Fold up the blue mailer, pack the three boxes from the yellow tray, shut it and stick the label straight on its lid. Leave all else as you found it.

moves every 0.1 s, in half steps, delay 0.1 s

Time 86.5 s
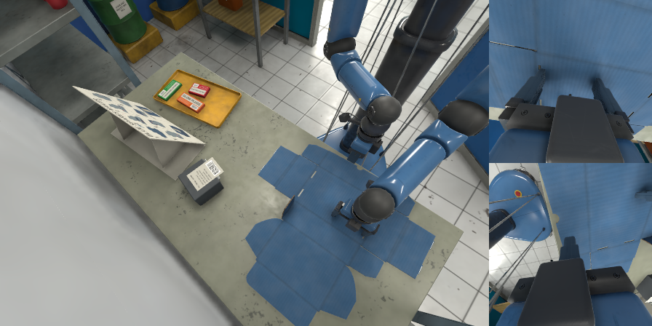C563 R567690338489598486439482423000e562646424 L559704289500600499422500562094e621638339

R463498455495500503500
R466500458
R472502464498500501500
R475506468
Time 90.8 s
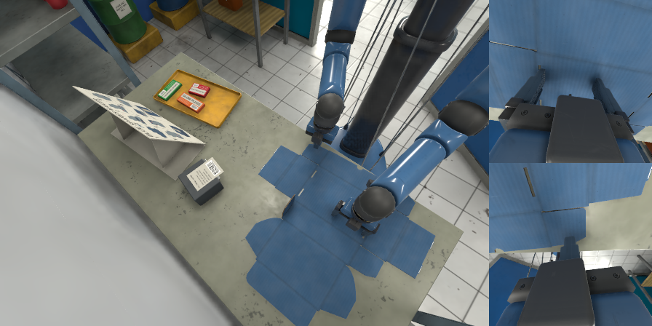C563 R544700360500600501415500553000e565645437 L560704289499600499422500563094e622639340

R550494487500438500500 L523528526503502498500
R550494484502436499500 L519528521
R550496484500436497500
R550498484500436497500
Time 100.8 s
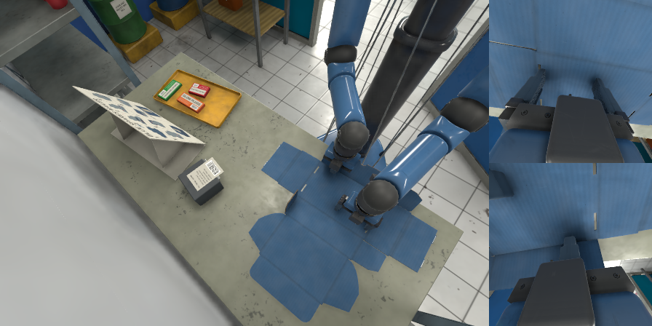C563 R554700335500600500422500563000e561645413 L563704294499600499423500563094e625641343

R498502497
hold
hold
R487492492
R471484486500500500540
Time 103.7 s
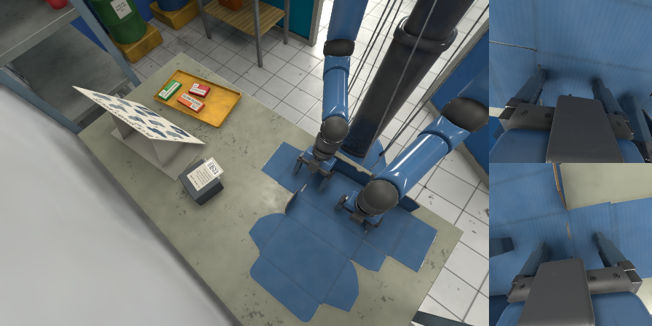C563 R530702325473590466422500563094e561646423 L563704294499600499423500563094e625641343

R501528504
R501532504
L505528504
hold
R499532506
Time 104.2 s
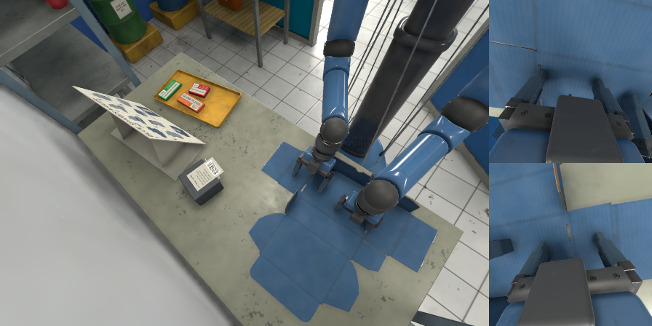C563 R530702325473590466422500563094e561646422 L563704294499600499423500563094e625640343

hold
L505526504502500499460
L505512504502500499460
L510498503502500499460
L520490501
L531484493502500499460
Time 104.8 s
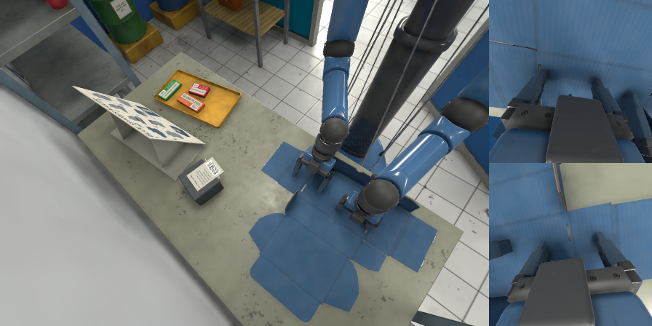C563 R530702325473590466422500563094e561646423 L564704294499600499423500564083e626641344

L558490486502500499460
L583494479500500500460
L599498474500500500460
L604498474502500499460
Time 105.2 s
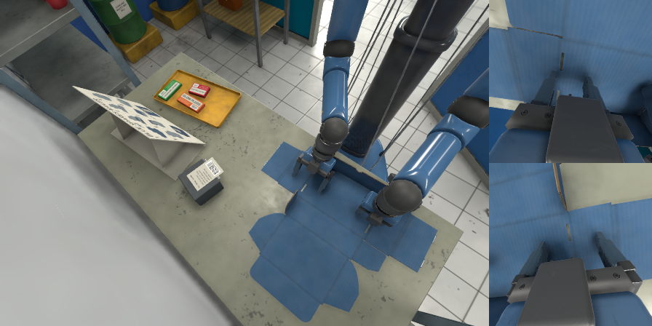C563 R530702325473590466422500563094e561646423 L576701292499600500423500564054e634643347

L605496472500500497460
L606496477
L598500497
L588504521
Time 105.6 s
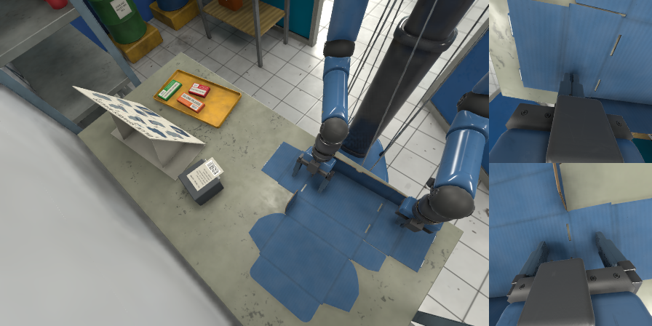C563 R530702325473590466422500563094e561646423 L600700287499600500423500564000e643645353

L569508542
L545510554
L510508552
L479508544
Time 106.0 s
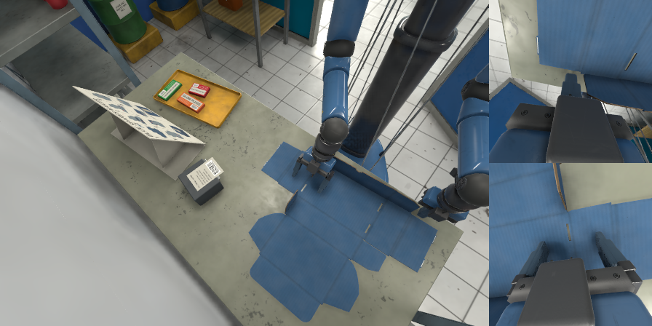C563 R530702325473590466422500563094e561646423 L616701295500600500423500564000e651646366

L466508529
L462506512
L455504485
L449502462
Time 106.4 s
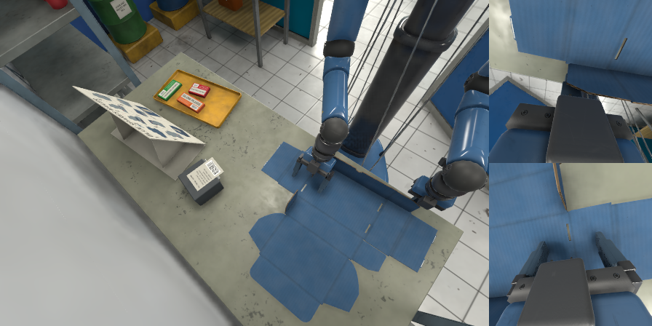C563 R530702325473590466422500563094e561646422 L610702302500600500423500564000e653646369

L437502456
L428502460
L422500479
L421500502
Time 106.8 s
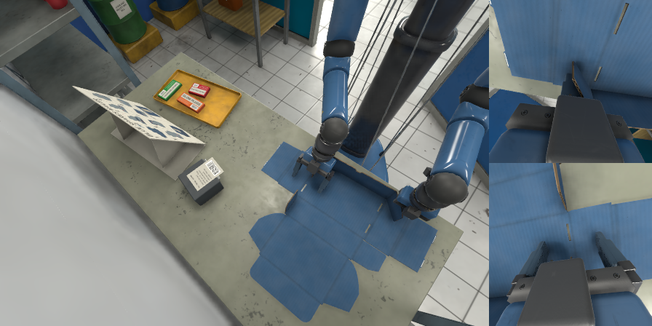C563 R530702325473590466422500563094e561646423 L597702295500600500423500564000e645646358

L426502527
L437502546
L459502556
L479502557
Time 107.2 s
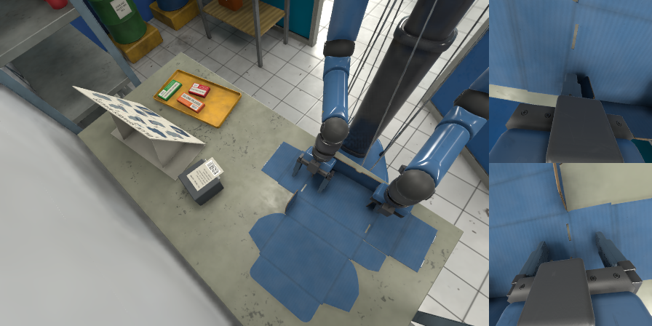C563 R530702325472590466422500563094e561646423 L582702300500600500423501564000e640645354

L492502547
L500502534
L501502519
hold
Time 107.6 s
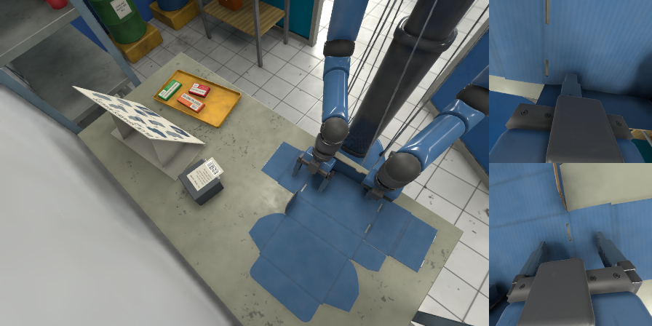C563 R530702325472590466422500563094e561646423 L580702311500600499423501564000e643646358

hold
hold
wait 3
L497502482
L497502461
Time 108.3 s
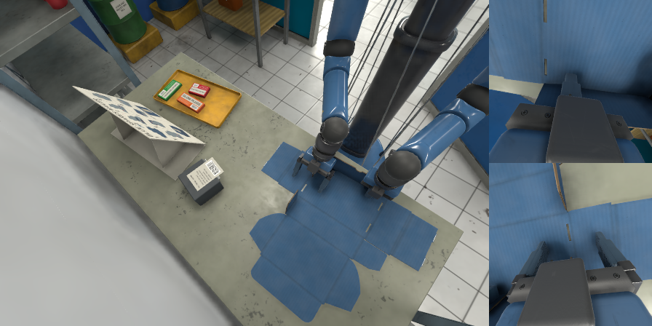C563 R530702325473590465422500562094e561646423 L580702311500600500423500564000e644646359

L499498430
L508494404
L520492393
L527490393
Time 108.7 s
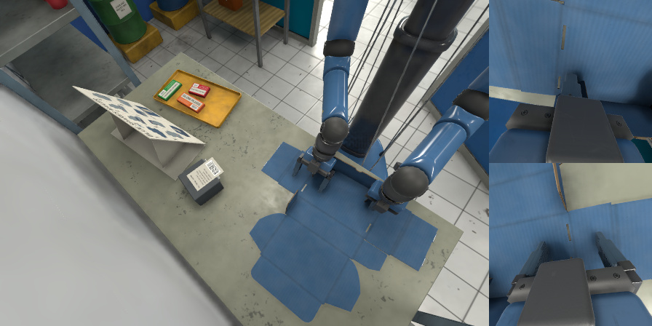C563 R530702325473590465422500562094e561646423 L581701298500600500423500564000e638645352

L530490393
L527490393
L510490393499498498500
L491492396
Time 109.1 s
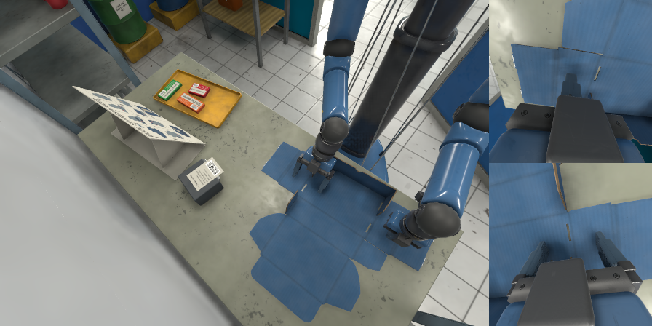C563 R530702325473590465422500562094e561646423 L587699275500600500423500564000e633641339

L477500416498498497500
L476510441498496497500
L479528471
L485542493
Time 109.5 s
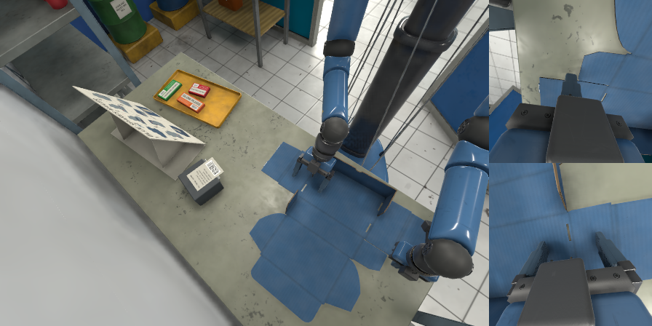C563 R530702325473590466422500562094e561646423 L584698257501600500421501562000e625634324

L490534502
L488518504
L486508505
L486506508
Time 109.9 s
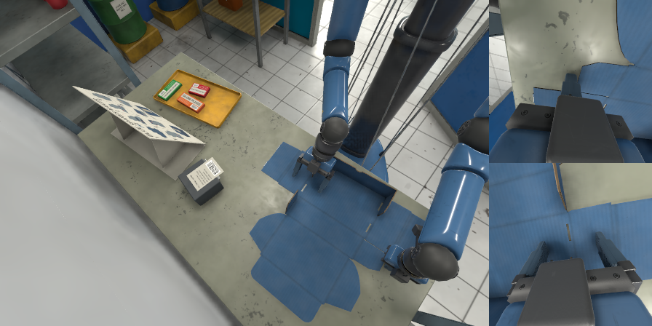C563 R530702325473590466422500562094e561646423 L582705256502600499421502562000e623633323

L489506505
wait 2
L492506503
L491506504
L488494504
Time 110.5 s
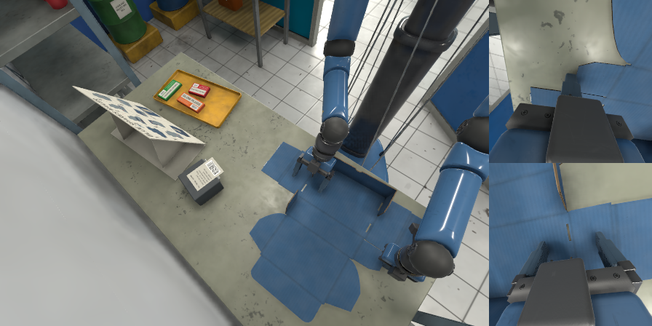C563 R530702325473590466422500562094e561646423 L581705257502600498421503561000e623633323

L488482504
L485472506502500503500
L484468509503500505500
L481468511510502510500
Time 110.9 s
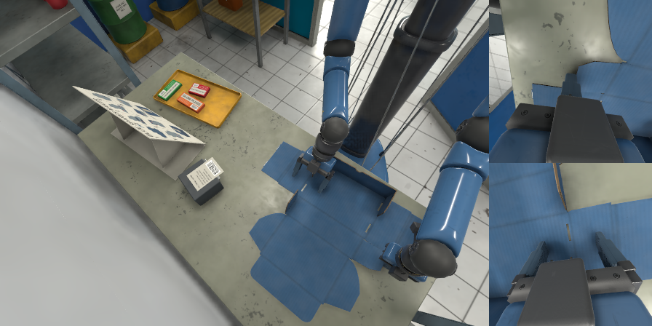C563 R530702325472590466422500562094e561646423 L580701257502600498421502561000e623633324

L478470513513502515500
L474474516514500517500
L472478520514500517500
L466484524513500515500
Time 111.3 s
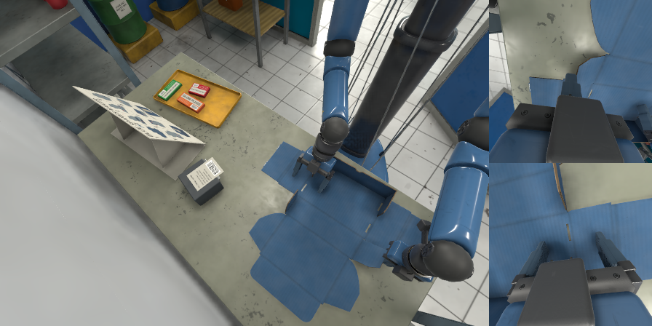C563 R530702325472590466422500563094e561646423 L577693259493600505421491561000e624633323

L459492529512500514500
L453496531509500509500
L453498531506500505500
L459502529
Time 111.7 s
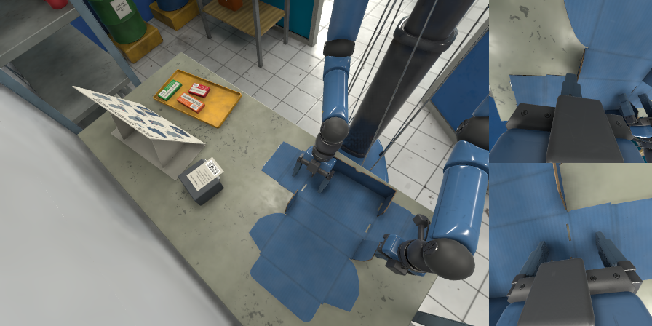C563 R530702325472590466422500563094e561646423 L570690266484598513423479560000e623633324

L467506523501500502500
L469508519501500502500
L472510515
L473514514500500500500
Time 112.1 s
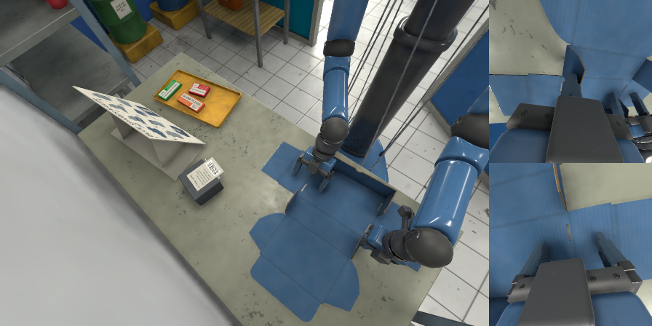C563 R530702325472590466422500563094e561646423 L562690272482597514423477560000e621634326

L476518514498500497500
L478522513495500493500
L479526512495500493500
L478532511494500492500
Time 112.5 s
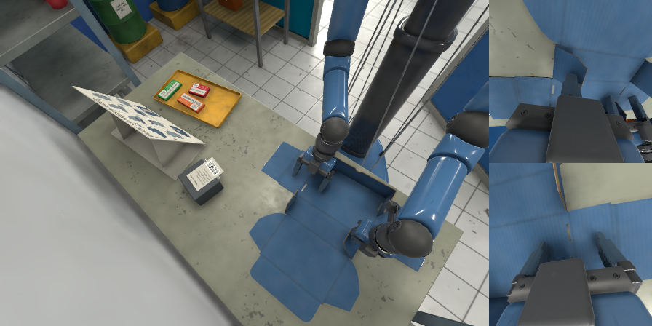C563 R530702325472590466422500563094e561646423 L557694275484598512423480560000e619633328

L481536508493500490500
L486534508494500492500
L491530504495500493500
L496520501
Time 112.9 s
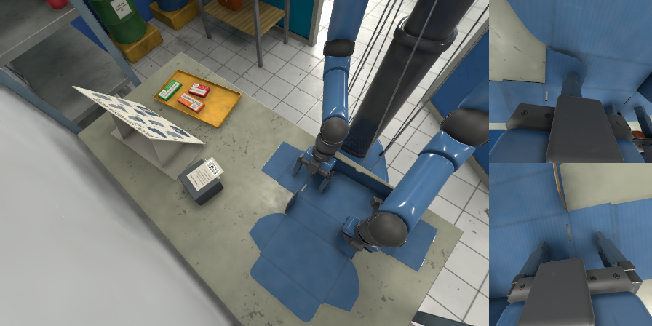C563 R530702325472590466422500563094e561646423 L554700278490599507422488561000e615633329

hold
L498506497
hold
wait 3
L497502492497508500500
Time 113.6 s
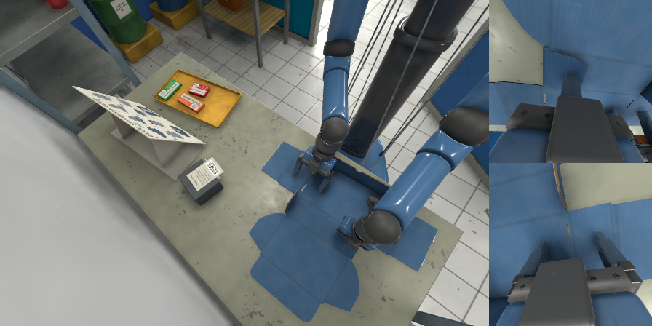C563 R530702325472590466422500563094e561646423 L554702278492599506422490561000e615632329

L494494485494518499500
L489482471487534499500
L487470458482552498500
L486466449476572497500
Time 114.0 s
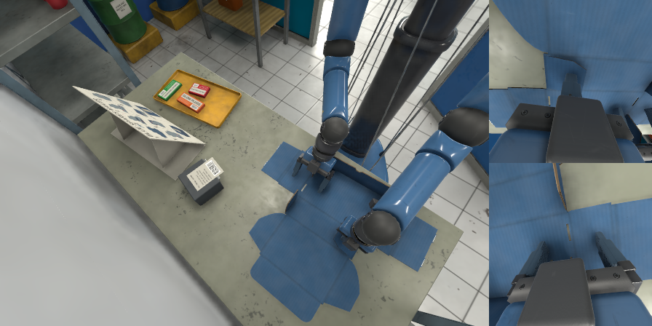C563 R530702325472590466422500563094e561646423 L553700275493600502431494572000e614632329

L486468442476586497500
L486482442479592495500
L488496445484594494500
L496504456490590492500
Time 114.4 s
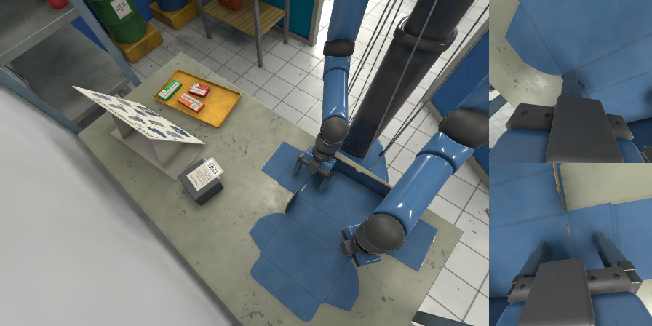C563 R530702325472590466422500563094e561646423 L550693264492599489486509599000e611629325

L504508471493582490500
L514512488498572490500
L522514499502558489500
L521512509501534492500
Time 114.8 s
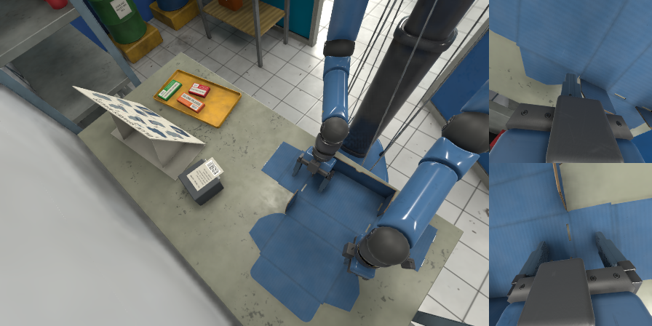C563 R530702325472590466422500563094e561646423 L551694258491599489547513587000e610626321

L516504516499514498500
L513490515497506502500
L512478514493502505500
L513476518492500506500
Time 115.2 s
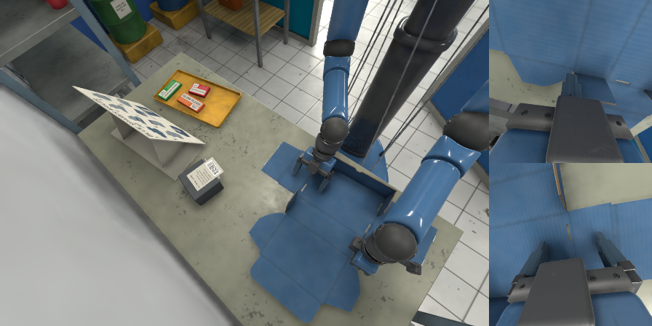C563 R530702325472590466422500563094e561646423 L556694261492599490562513578000e614630325

L515476521490498507500
L517478525490498507500
R498532504 L520480528492500506500
L521486529493500507500
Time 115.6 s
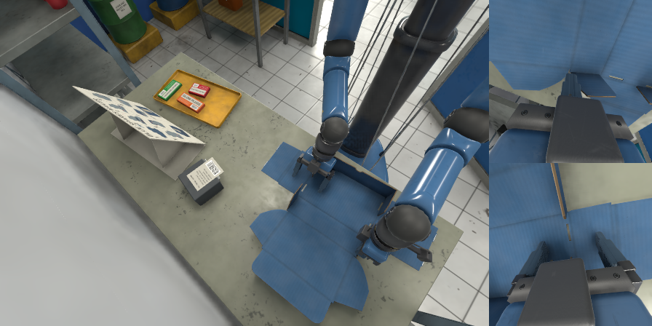C563 R530702325473590465421500562094e561646423 L559688265486597481560524576000e622637333

L522492528493500507500
L523496530493498507500
L525500532493498505500
L525506532493500505500
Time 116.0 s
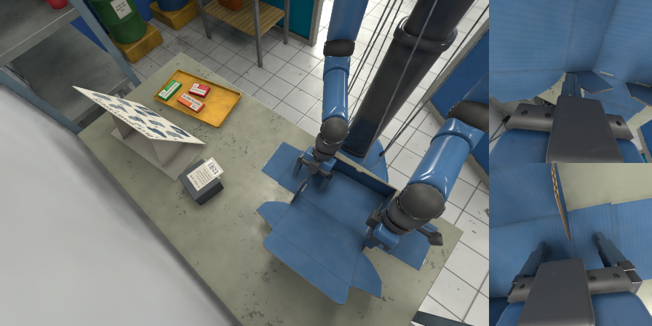C563 R530702325473590465421500562094e561646423 L564684271479594474559534574000e630642343

L523512530493500507500
L525516532493498507500
L523518530493498505500
R498532504500502500500 L519520523495500503500
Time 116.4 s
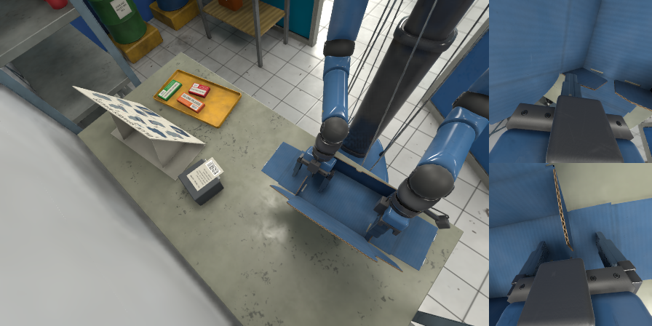C563 R530702325473590465421500562094e561646423 L569683278474590466556543571000e639645353

L513520515495500503500
L506518508
hold
hold
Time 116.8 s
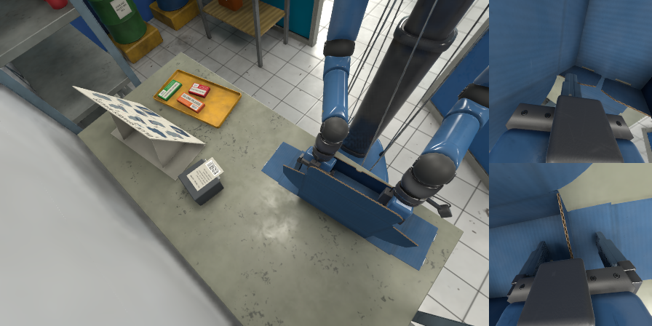C563 R530702325473590465421500562094e561646423 L573685282471588462555548569000e646646359

L497510495
hold
R498526504
R498518504
R498512504
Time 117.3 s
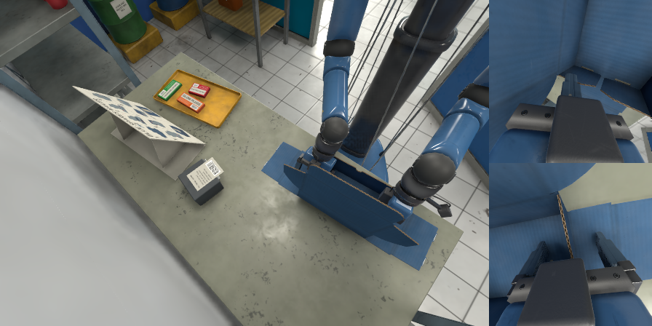C563 R530702325473590465421500562094e561646423 L573685282471588463555547569000e646646359

R498508504500502500460
R498506504500502500460
R498506504498502501460
hold
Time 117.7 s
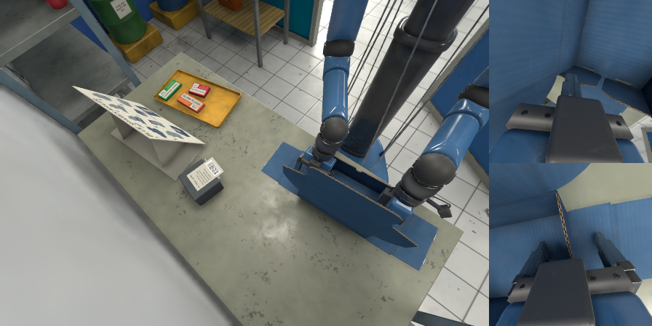C563 R530702325473590466422500562086e561646423 L573685282471588463555547569000e646646359

R498508501500500500460
R500508500500500500460
R500506500498500501460
R500506500498500501465
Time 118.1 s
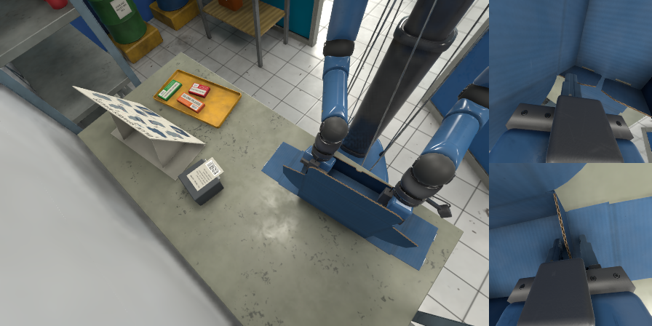C563 R530702326473590466422500563028e561646423 L573685282471588463555547569000e646646359

hold
hold
R501508502 L499510498
R501512502 L502498503
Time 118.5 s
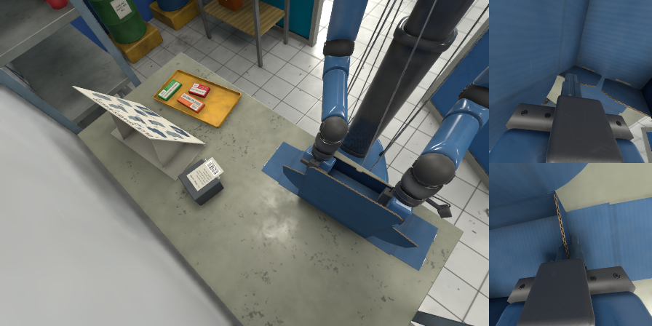C563 R530702325473590465422501563006e561646424 L573685282471588463555547569000e646646359

R501518502 L508486504503496500500
R500522503 L517482503507488503500
R500526503 L528486498512476504500
L544494489522458504500
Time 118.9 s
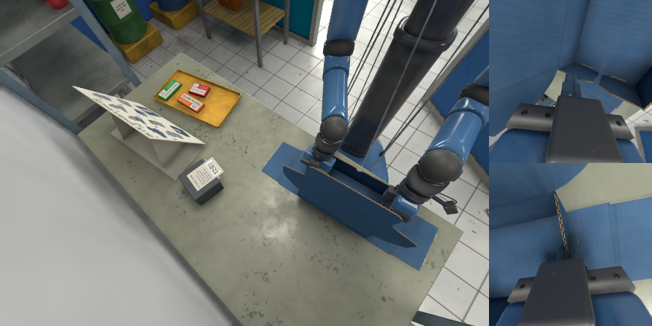C563 R530702325473590465422501563006e561646424 L576682283473589464550545574000e646646360

L556500483529444504500
L564506477534434503500
L568512474534430503500
L565518471528432502500
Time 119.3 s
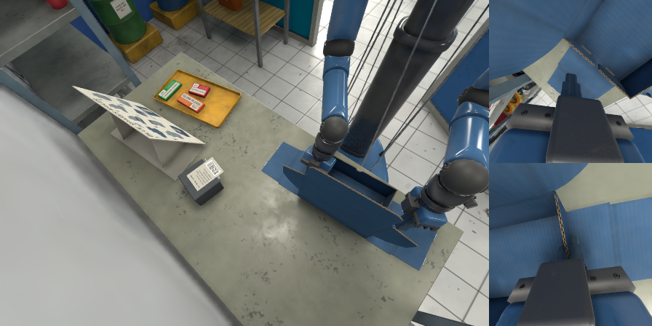C563 R530702325473590465422501563006e561646423 L589682280483595475510527596000e645646357

L563524468523436498500
L559532466519438496500
L556536461518438495500
L557540460518436495500
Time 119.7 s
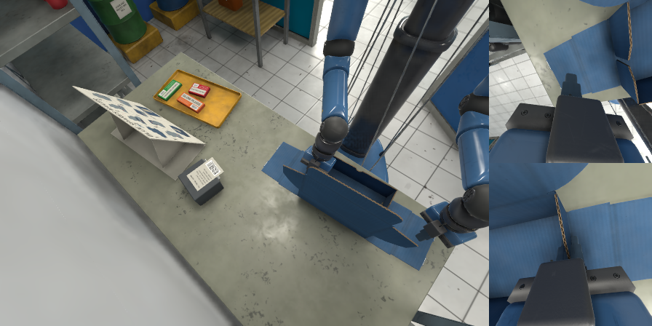C563 R530702325473590465422501563006e561646423 L603688273493599486463510592000e643645351

L557540460515438494500
L549542466514446495500
L536544472512456496500
L518548485508474497500
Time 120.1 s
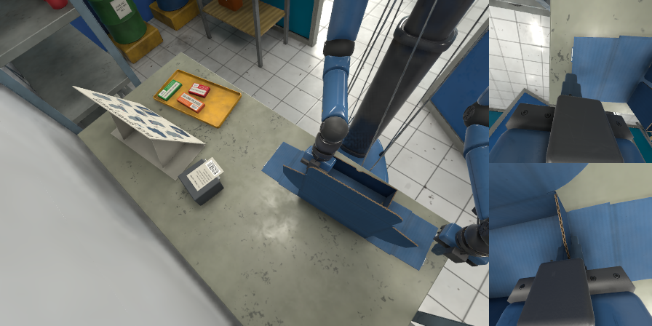C563 R530702325473590465422501563006e561646424 L615697265500600497427502568000e642643342

L502546496502490499500
L493532505
L489518505499500498500
L487508506
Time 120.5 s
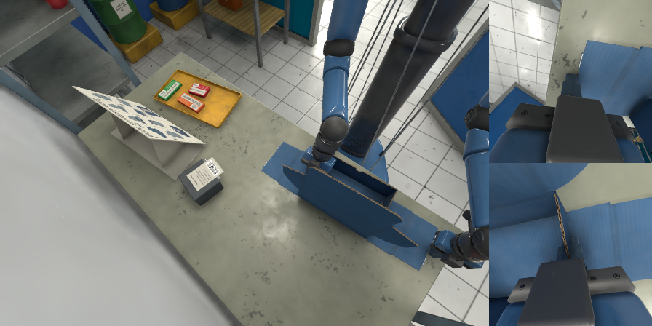C563 R530702325473590465422501563006e561646423 L616705265501600499421501562000e641643340

L486506508
L487506506
hold
hold
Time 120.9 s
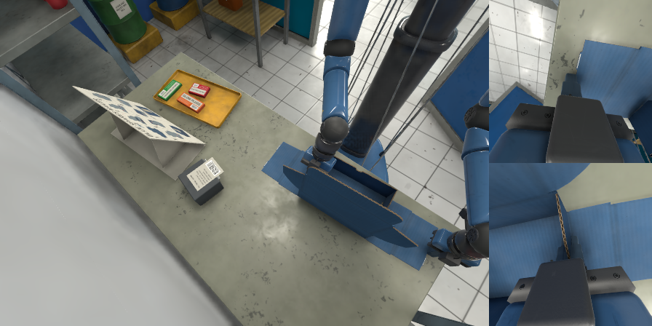C563 R530702325473590465422501562006e561646423 L615705265502600498421503561000e641643341

L489492508
L488476511
L485466513505502507500
L480464514509502509500
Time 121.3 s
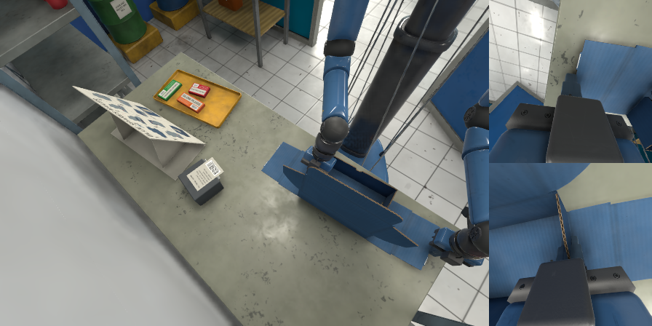C563 R530702325473590465422501563006e561646424 L615701266503600498421503561000e641643342

L475466517512502514500
L472468520515500518500
L467476523518500522500
L462482526517502520500
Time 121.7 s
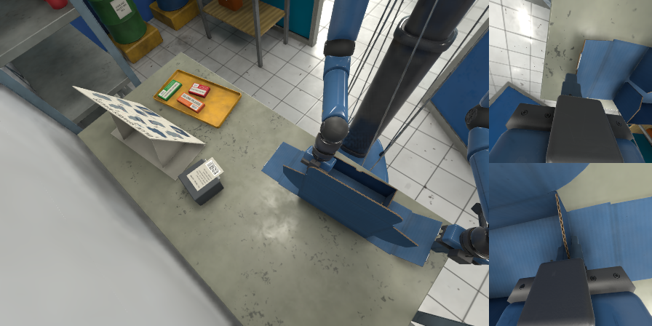C563 R530702325473590465422501563006e561646423 L612692268493600505421491561000e641643340

L459490529513502515500
L462490526505500511500
L463476524499500513500
R498526504 L458462524494500516500
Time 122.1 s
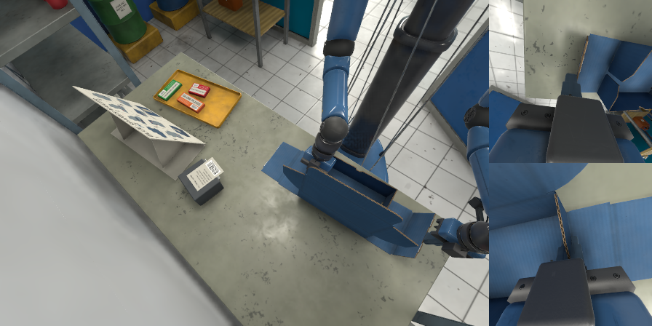C563 R530702325473590465422501563006e561646424 L604689274482598511423479560000e641643341

L454452525494500519500
L451450527495498521500
L454458522499498520500
L464472515504500519540
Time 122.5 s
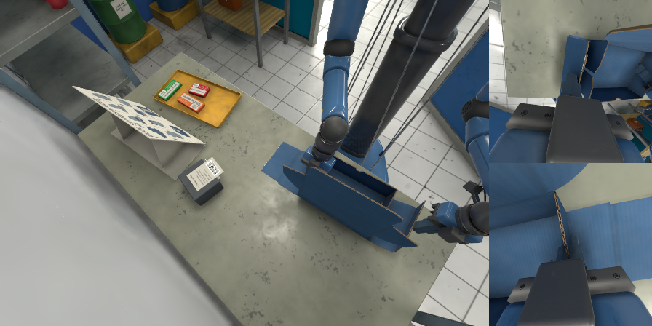C563 R530702325473590465422501563006e561646423 L595678280469595506426471560000e642644347

L477490509512502521540
L487504502520502525540
L492510499523504530540
L492512499525504532540
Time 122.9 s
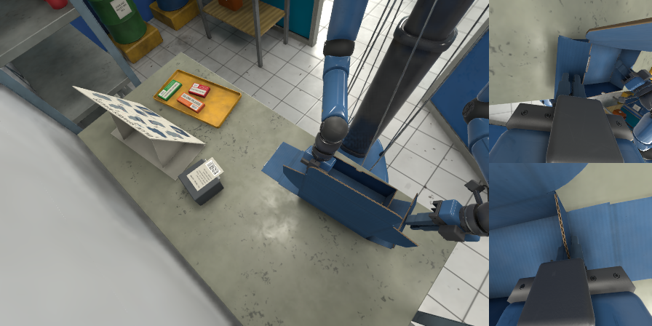C563 R530702325473590465422501563006e561646423 L591676282453587517433453557016e643644346

L493512500526504530540
L491512501526504530528
L489514505526502530500
L486518508525502529500
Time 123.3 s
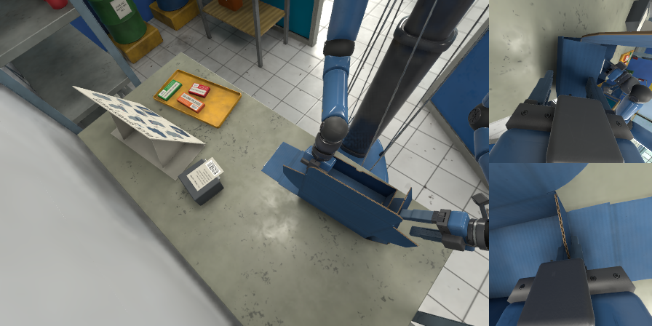C563 R530702325473590465422501563006e561646424 L590678283435568534449428547066e644643341

L475524517514502517500
L465528527
R500526503501500502500 L459522532
L457514530499500496500
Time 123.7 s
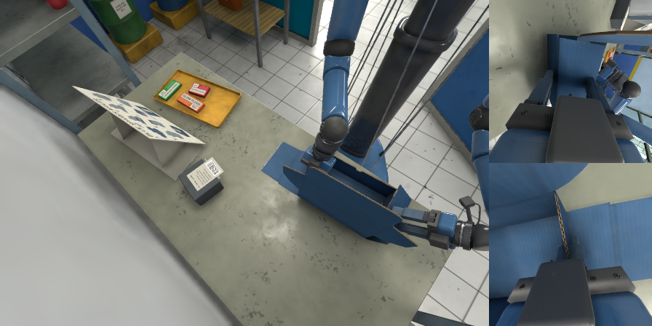C563 R530702325473590465422501563006e561646424 L584683288428557540458419540066e644643341

L463510524495500493500
L469510519491500491500
L478512511483496483500
L485514506472494474500
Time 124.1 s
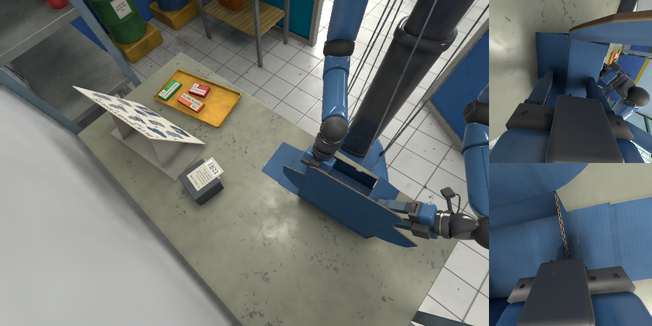C563 R530702325473590465422501562006e561646423 L577685293431563537454423544066e643644346

L488514504464492469500
L488516504463492468500
L490518502462490470500
L490518500462490470482
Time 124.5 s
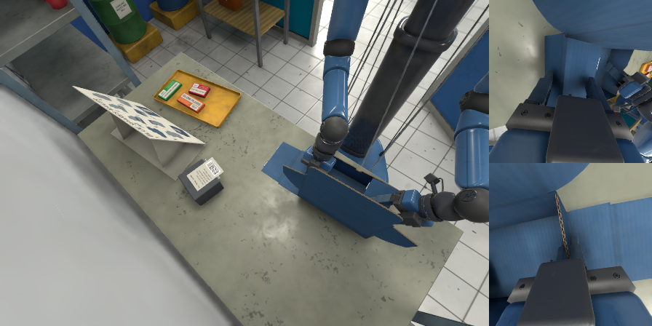C563 R530702325473590465422501562006e561646423 L575687294447584513435450558066e645645354

L492520496463492472500
L494522492464492476500
L496526491465492481500
L494532492467492484495
